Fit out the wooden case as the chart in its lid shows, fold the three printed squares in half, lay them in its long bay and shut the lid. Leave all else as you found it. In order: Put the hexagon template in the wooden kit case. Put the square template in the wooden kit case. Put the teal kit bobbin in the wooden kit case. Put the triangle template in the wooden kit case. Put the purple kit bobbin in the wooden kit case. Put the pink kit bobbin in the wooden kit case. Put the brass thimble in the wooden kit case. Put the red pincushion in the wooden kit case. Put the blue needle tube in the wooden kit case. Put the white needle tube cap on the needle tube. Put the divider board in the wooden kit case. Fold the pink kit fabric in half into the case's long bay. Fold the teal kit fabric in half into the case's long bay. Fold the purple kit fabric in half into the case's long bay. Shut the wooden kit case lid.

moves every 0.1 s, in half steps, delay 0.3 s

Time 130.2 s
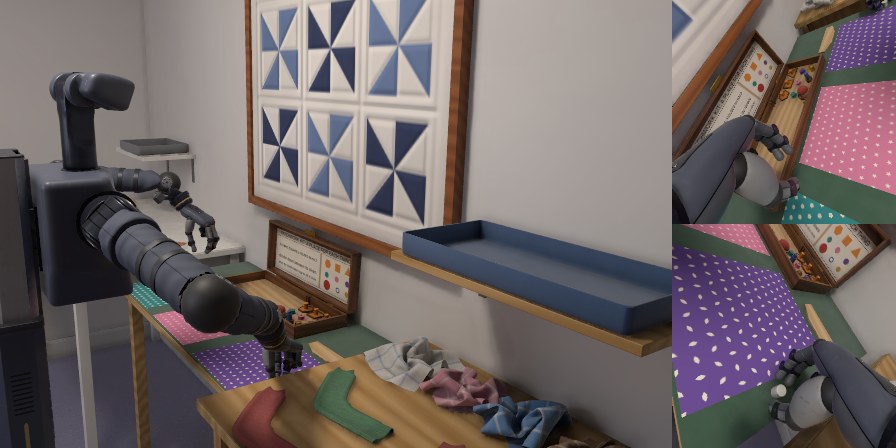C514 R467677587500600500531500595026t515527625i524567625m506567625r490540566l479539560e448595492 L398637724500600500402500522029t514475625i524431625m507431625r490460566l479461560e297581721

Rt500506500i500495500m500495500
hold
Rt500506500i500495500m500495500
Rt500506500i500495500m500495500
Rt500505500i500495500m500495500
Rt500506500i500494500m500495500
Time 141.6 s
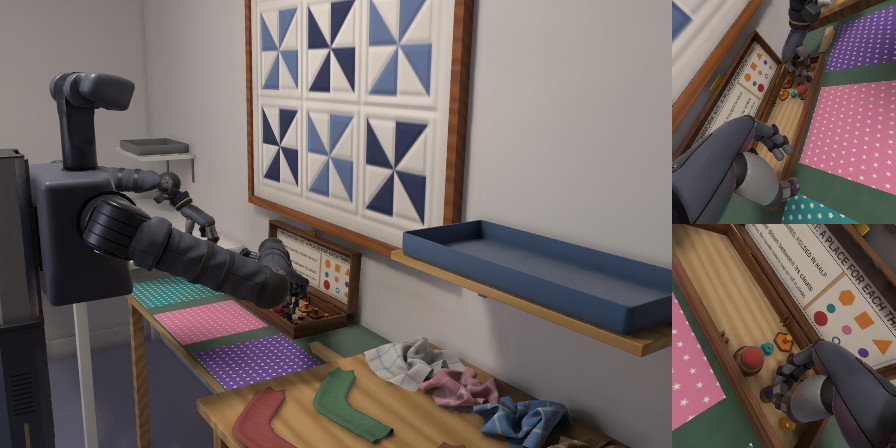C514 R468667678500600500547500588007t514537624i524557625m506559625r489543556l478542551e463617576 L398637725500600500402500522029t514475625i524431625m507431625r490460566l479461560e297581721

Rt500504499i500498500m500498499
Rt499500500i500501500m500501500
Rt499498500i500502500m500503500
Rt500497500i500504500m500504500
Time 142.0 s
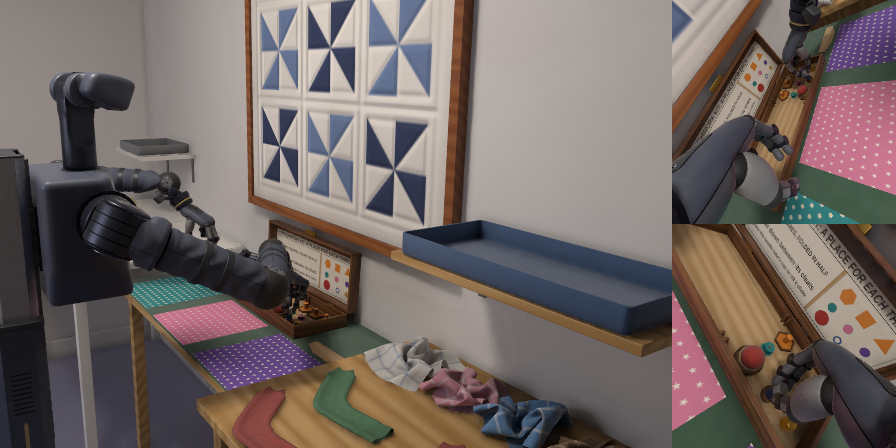C514 R468668678500600500547500588007t514537624i524557625m505559625r489543556l478542551e463617576 L398637725500600500402500522029t514475625i524431625m507431625r490460566l479461560e297581721

Rt500496500i500504500m500504500
Rt501495500i500504500m500503500r500500503l501499504
Ri499502500m501501500r500499504l501499503
Rr500498507l501498505
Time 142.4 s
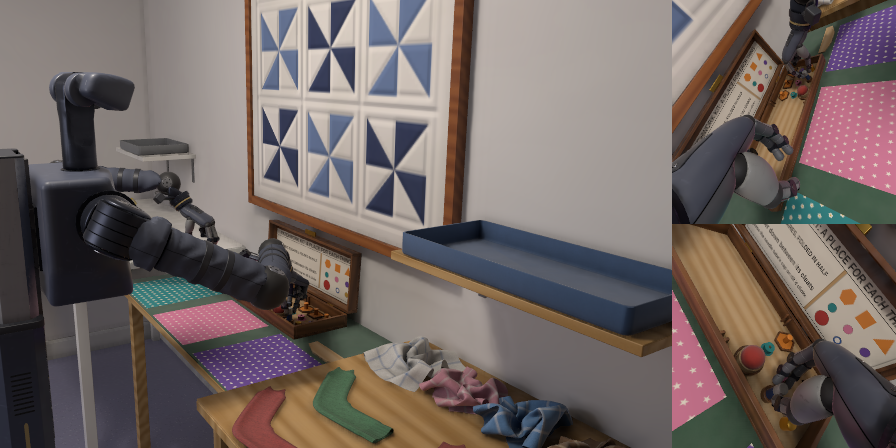C514 R468668678500600500547500588011t514535624i524559625m505561625r489543556l478542551e463617576 L398637724500600500402500522029t514475625i524431625m507431625r490460566l479461560e297581721

Rr500499504l500500503
Ri500501500r500501503l500500503
Rr500500502l500500502
R500496500r500500502
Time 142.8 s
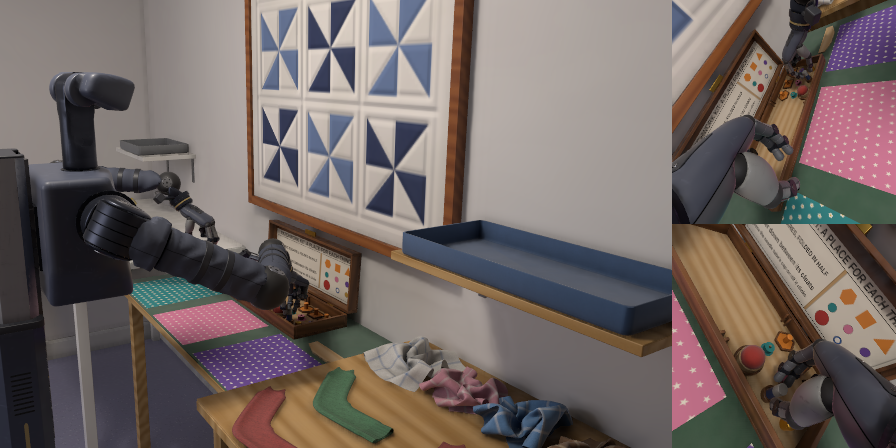C514 R468668678500600500547500588020t515529624i524564625m506565625r490541560l478540555e463617576 L398637724500600500402500522029t514475625i524431625m507431625r490460566l479461560e297581721

R500480500l501500501e508484500
R501464494500502500500r500499501l501500501
R511458474500508500500
R523460454500514500500t500495500i500504500m500504500r500499501l500499501
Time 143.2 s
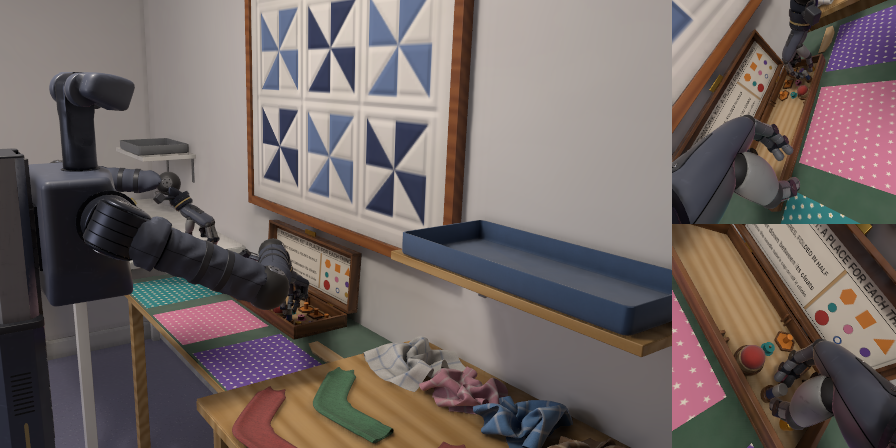C514 R468668678500600500547500588020t515529624i524564625m506565625r490541564l478540558e463617576 L398637724500600500402500522029t514475625i524431625m507431625r490460566l479461560e297581721

R532468439500518500500i500505500m500505500
R533476433500520500500
R532480431500520500500
R531480433500520500500
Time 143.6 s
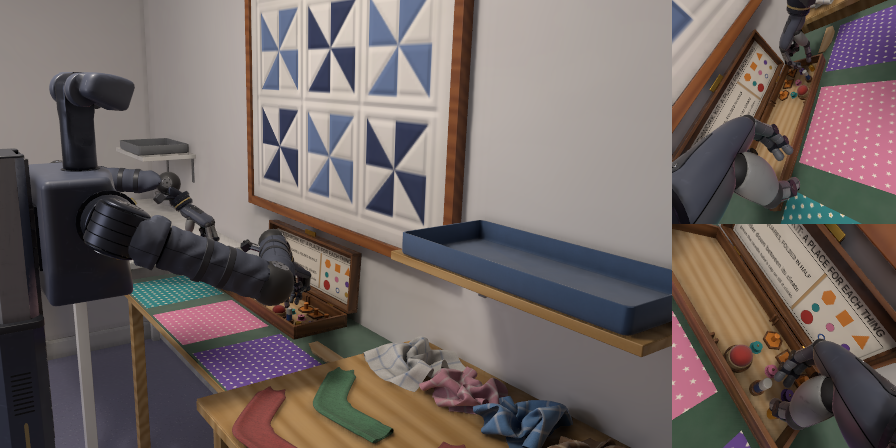C514 R471660673500600500552500585022t515528624i524565625m506565625r490540565l479539559e466613571 L398637725500600500402500522029t514475625i524431625m507431625r490460566l479461560e297581721

R531482437500518502500e511486445
R527486442498516502500e509484453
R521488455498512500500
R514490472500508500500
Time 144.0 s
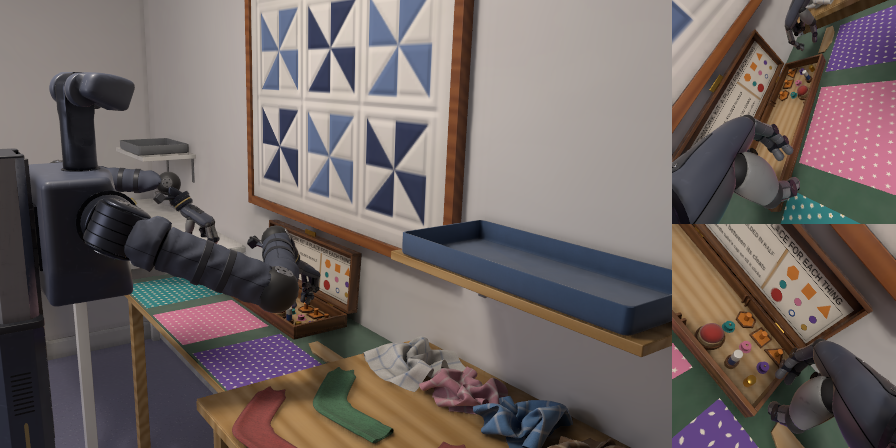C514 R478655658501600501564499576030t514525624i524569625m506569625r490540566l478539559e469612558 L398637724500600500402500522029t514475625i524431625m507431625r490460566l479461560e297581721

R507496487
hold
hold
R500500500
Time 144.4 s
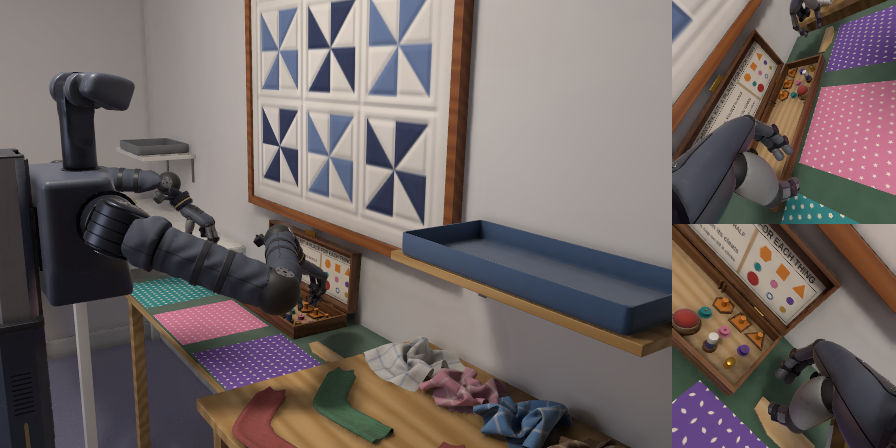C514 R482652648500600500571500570030t514525624i524569625m506569625r490540566l478539559e470610550 L398637724500600500402500522029t514475625i524431625m507431625r490460566l479461560e297581721

hold
Rt500496501i499505502m499496498
Rt500485502i497517503m499483486
Rt500473501i496528501m499477470
Rt501470498i495528497m500481460
Rt501478496i494518495m501492467
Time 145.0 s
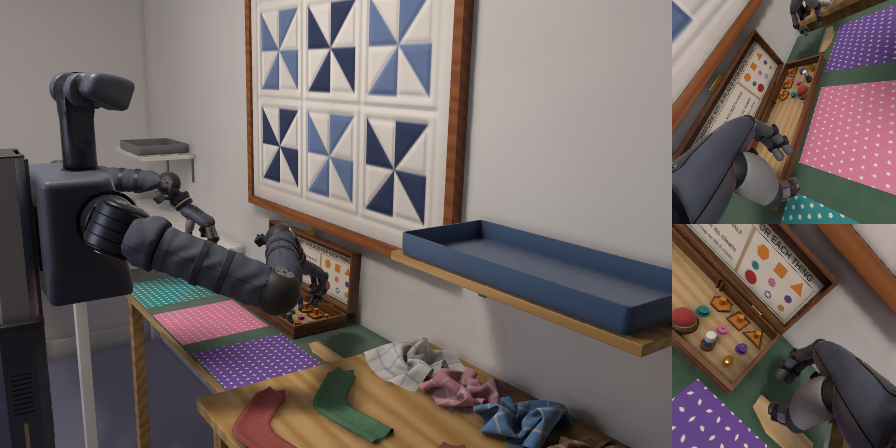C514 R482652647500600500572500570031t514524625i524571626m506569625r490540566l478539559e470610549 L398637724500600500402500522029t514475625i524431625m507431625r490460566l479461560e297581721

Rm501497484
Rt500496499m501499494
Rm500500496
Ri500504499m500501497
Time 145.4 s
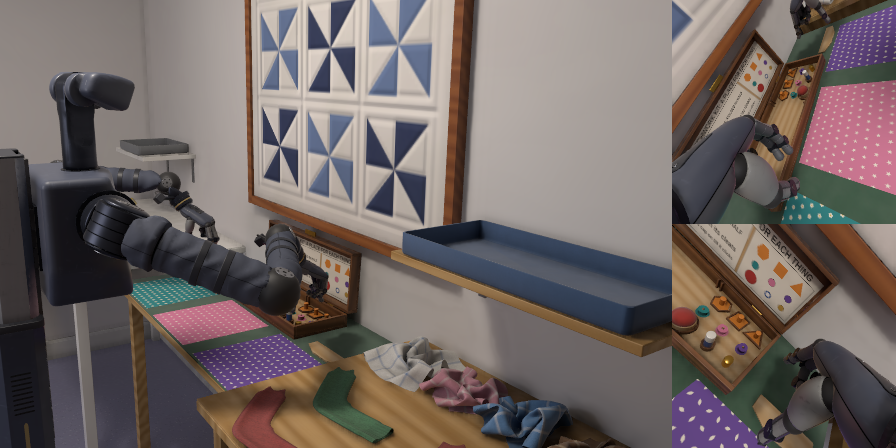C514 R482652647500600500572500570066t515492624i518601625m506544582r490540566l478539559e470610549 L398637724500600500402500522029t514475625i524431625m507431625r490460566l479461560e297581721

hold
R503500496500502500500t500511501i500491500
R508504489500504500500i500489501
R514506480500506500500t500513500i500487498
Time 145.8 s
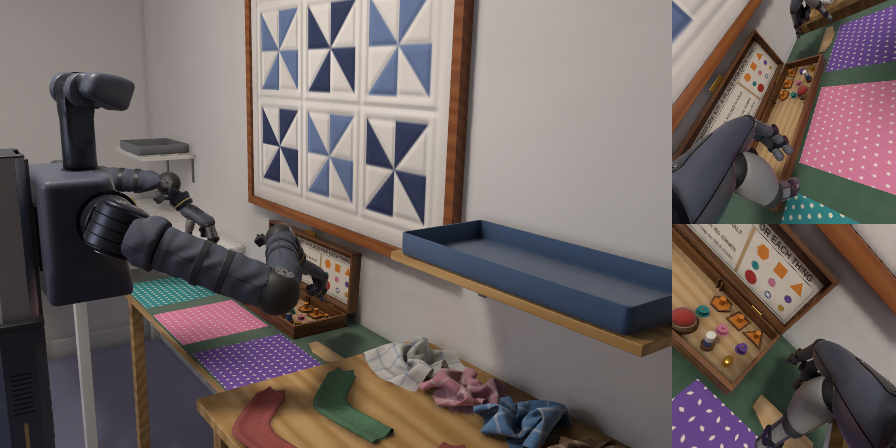C514 R482652647500600500572500570070t515488623i515603625m506543575r490540566l478539559e470610549 L398637724500600500402500522029t514475625i524431625m507431625r490460566l479461560e297581721

R517508473500506500500t500510496i500487488
R523510468500508500500t500512489i500491490
R523510468500508500500t500506492i500496492
R523510468500508500500t500502495i500498495
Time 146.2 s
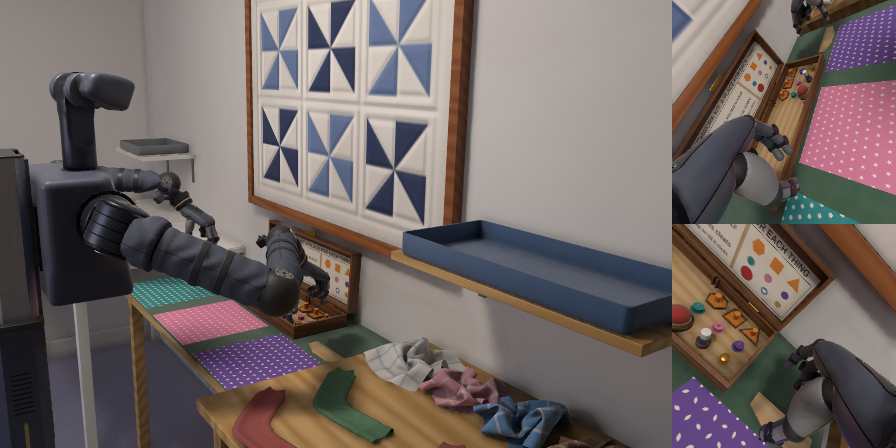C514 R484652646500600500573500568056t515498624i515594625m506544574r490540566l478539559e470610548 L398637725500600500402500522029t514475625i524431625m507431625r490460566l479461560e297581721

R522510470500508500500t500503495i500499499
R522510470500508500500t500505498i500497500m500500499
R522510470500506500500t500502496i500500498m500499500
R523512468500508500500t500502500i500497498m500500499
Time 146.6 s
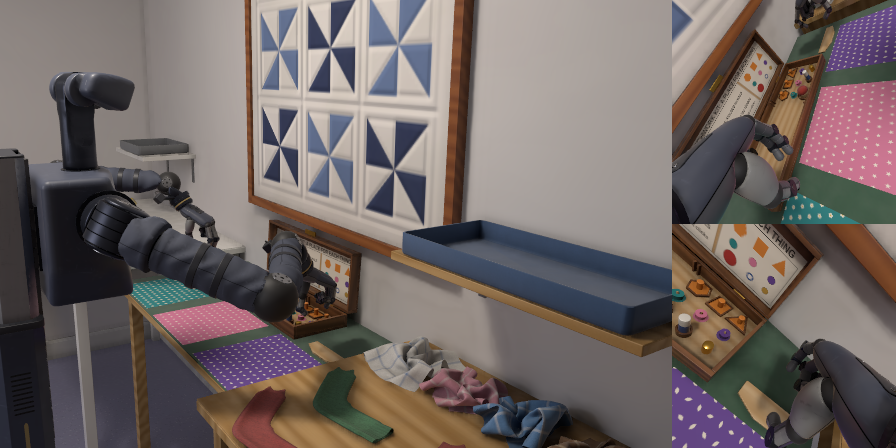C514 R489655638500600500577500563037t515510615i515581613m506544574r490540566l478539559e469611541 L398637724500600500402500522029t514475625i524431625m507431625r490460566l479461560e297581721

R521514467500508500500t500505500i501494498m500500497r500501498l501501498e497494473
R520516471500508500500t500499498i500501500m500500501r500500501l501500500
R519518475500508500500r500500501
R516526479500506500500m500500502
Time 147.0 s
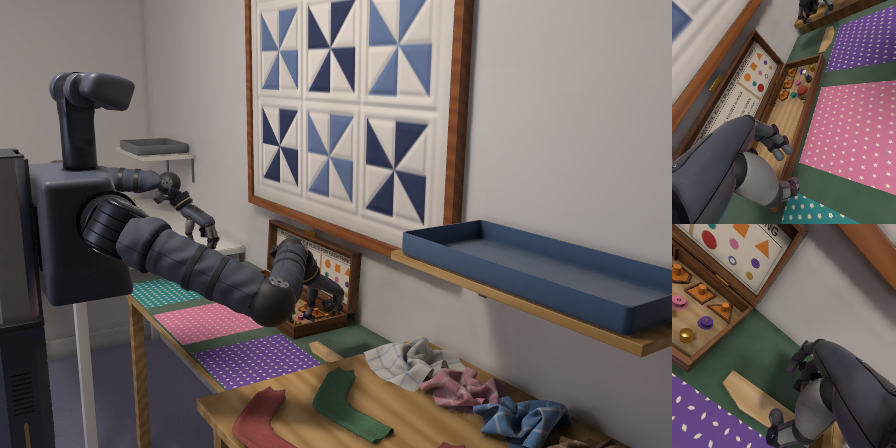C514 R494657631500600500581500559033t515514611i515579611m506543574r490540566l478539559e468611536 L398637724500600500402500522029t514475625i524431625m507431625r490460566l479461560e297581721

R511532484
R506536489
R503536496
R500530500
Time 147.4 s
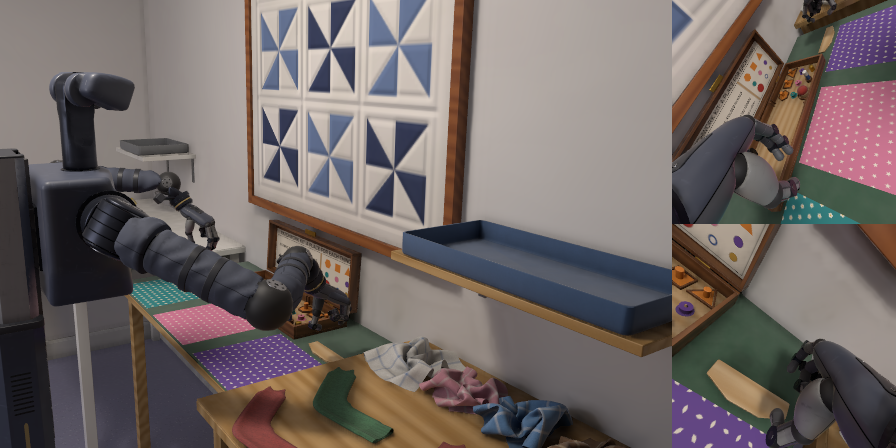C514 R498662626500600500584500554033t515514610i515580611m506543575r490540566l479539559e467611532 L398637724500600500402500522029t514475625i524431625m507431625r490460566l479461560e297581721

R500520500
R500510500
hold
R498502500
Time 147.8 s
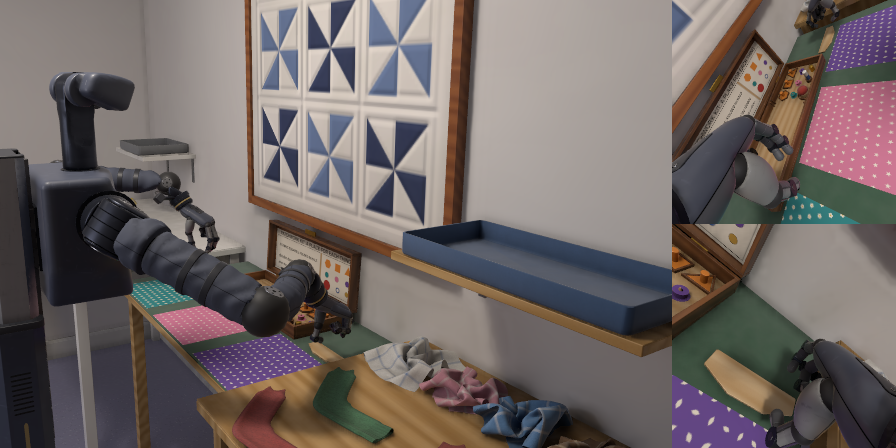C514 R499669624500600500584500554034t516513609i515580611m506543574r490540566l479539559e466614531 L398637724500600500402500522029t514475625i524431625m507431625r490460566l479461560e297581721

hold
hold
R500506500
R500514500
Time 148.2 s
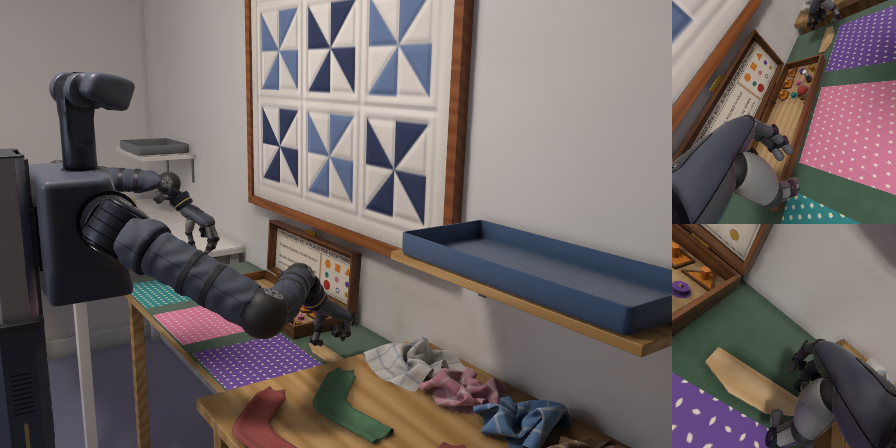C514 R498671624500600500584500554034t516513609i515580611m506543574r490540566l479539559e465614531 L398637724500600500402500522029t514475625i524431625m507431625r490460566l479461560e297581721

R500522500
R500528500
R500528500
R500526500
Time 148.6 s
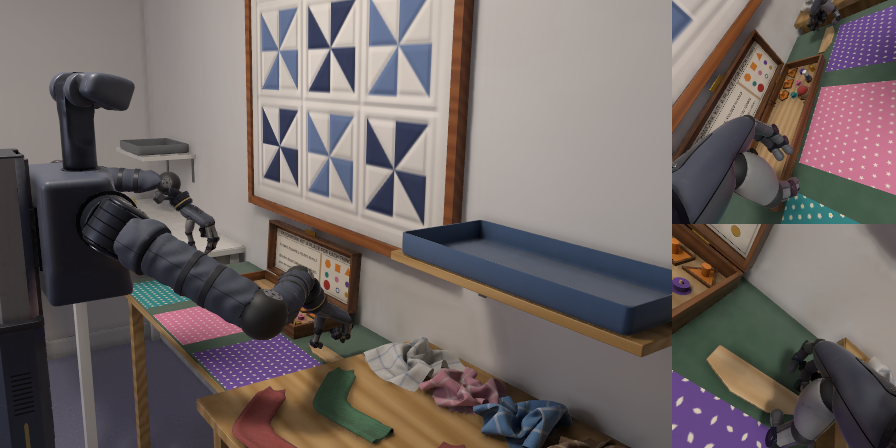C514 R498673624500600500584500554034t516513609i515580611m506543574r490540566l479539559e465615531 L398637724500600500402500522029t514475625i524431625m507431625r490460566l479461560e297581721

R500518500
R500512500
hold
hold
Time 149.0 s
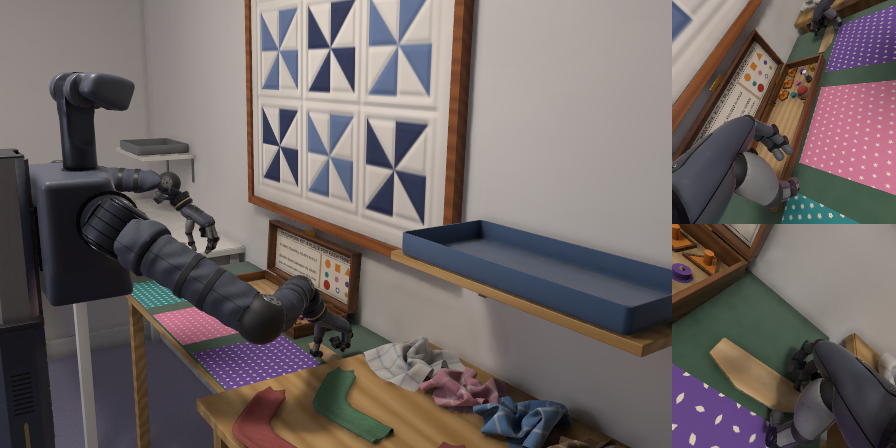C514 R498679625500600500584500554034t516513609i515580611m506543574r490540566l479539559e464618532 L398637724500600500402500522029t514475625i524431625m507431625r490460566l479461560e297581721

hold
R500500500
R500504500
R500506500e504496503
R498506500
R500504500
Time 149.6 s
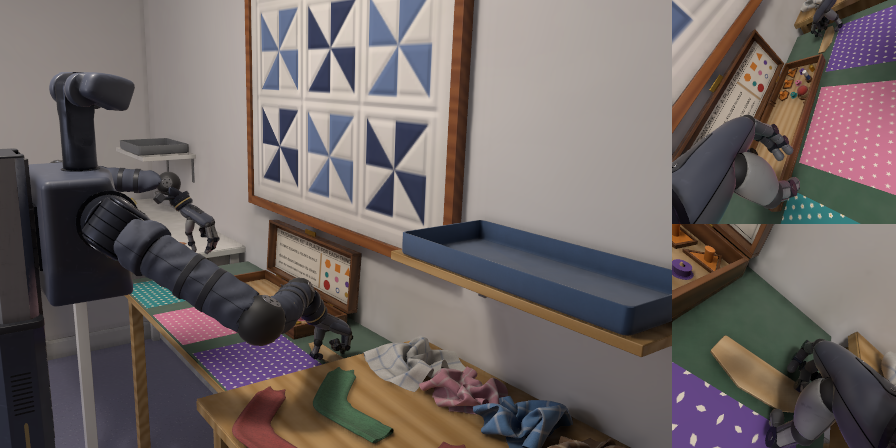C514 R498680625500600500584500554034t516513609i515580611m506543574r490540566l479539559e464618532 L398637724500600500402500522029t514475625i524431625m507431625r490460566l479461560e297581721

R500504500
R500506500
R500506500
R498508500
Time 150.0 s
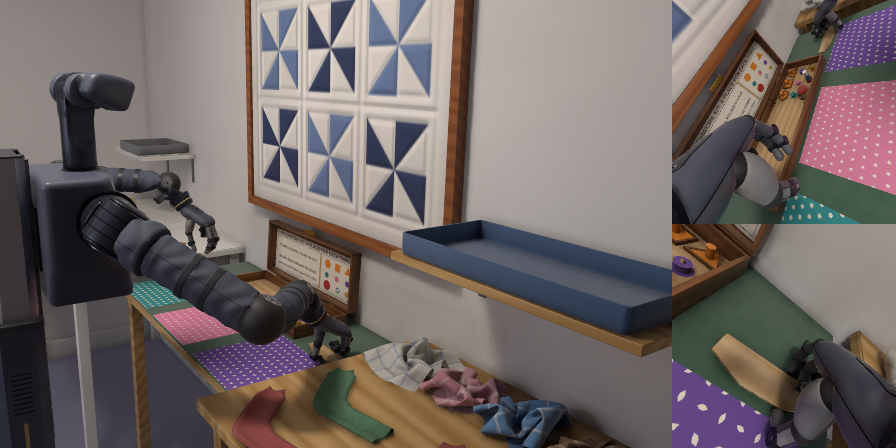C514 R498681625500600500584500554034t516513609i515580611m506543574r490540566l479539559e464618532 L398637724500600500402500522029t514475625i524431625m507431625r490460566l479461560e297581721

R498510500
R500500500
hold
hold
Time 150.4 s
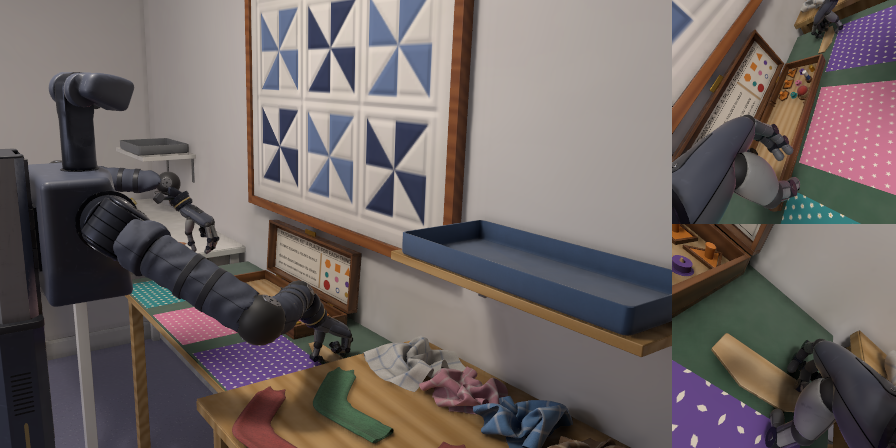C514 R498681625500600501584499554034t515513609i515580610m506543574r490540566l479539559e464618532 L398637724501600500402500522029t514475625i524431625m507431625r490460566l479461560e297581721

hold
hold
hold
Rt501506497i501496497
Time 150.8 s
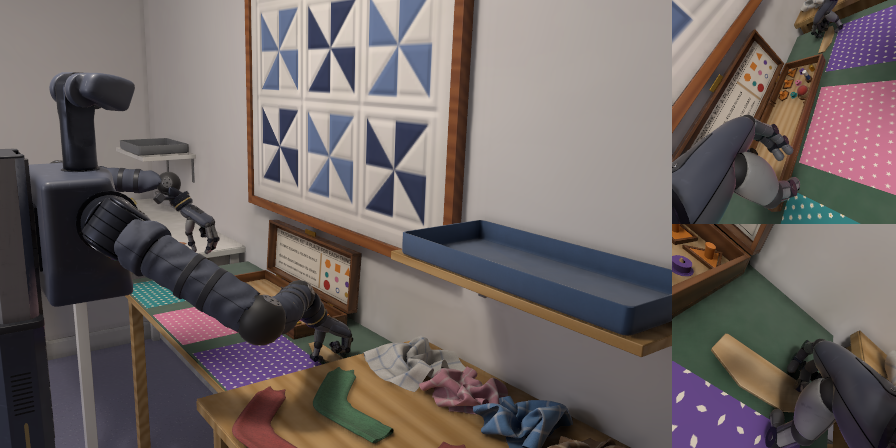C514 R499681625500600500584500554034t515513609i515580610m506543574r490540566l479539559e464618532 L398637724500600500402500522029t514475625i524431625m507431625r490460566l479461560e297581721

hold
Ri501496498
Rt500505499i500495499
Ri500495500
Rt500499500i500499500
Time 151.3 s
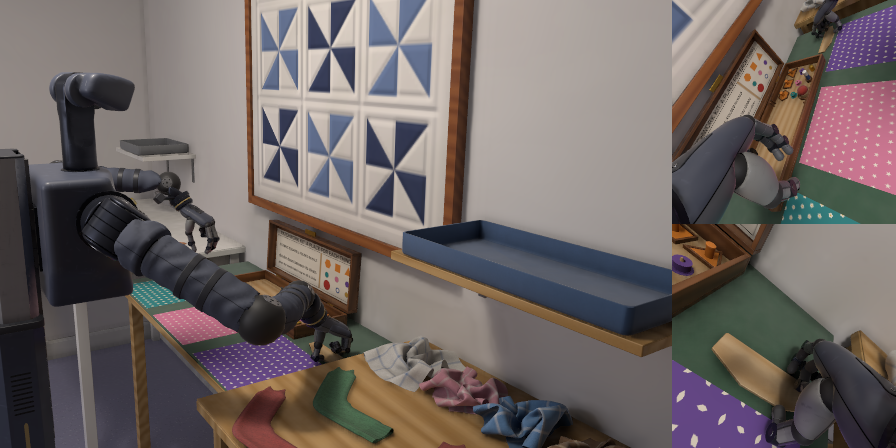C514 R498681625500600500584500554028t516517607i516577608m506543574r490540566l479539559e464618532 L398637724500600500402500522029t514475625i524431625m507431625r490460566l479461560e297581721

Rt500502499i500497499m500500498r500500499l500500499
R498502498t500504499i500496498m500500497r500500497l500500497
Rm500500497
R500502500t501505499i501495499m500500497r500500497l501500497
Rm500500497r500500497l501501497
R500502500m500500497
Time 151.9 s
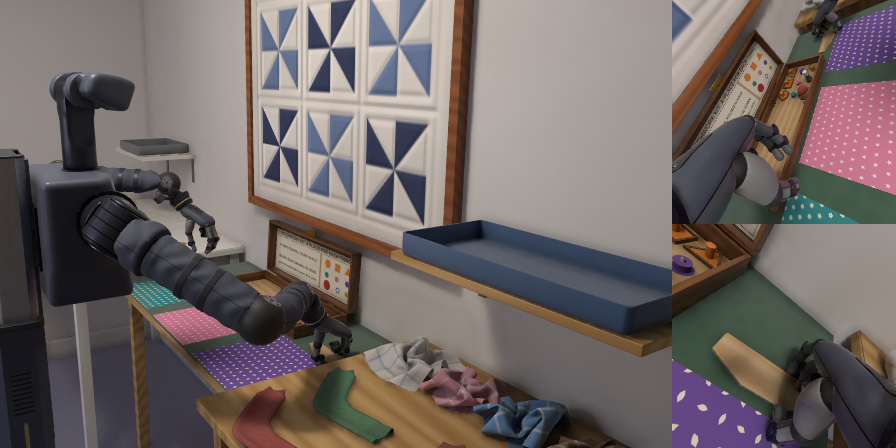C514 R498681625500600500584500554025t516519606i516575608m506543573r490540565l479539558e464618532 L398637724500600500402500522029t514475625i524431625m507431625r490460566l479461560e297581721

Rt500505499m500500497r500500497l500500498
Rm500500497l500500498
Rm500500497r500501497l500500498
hold
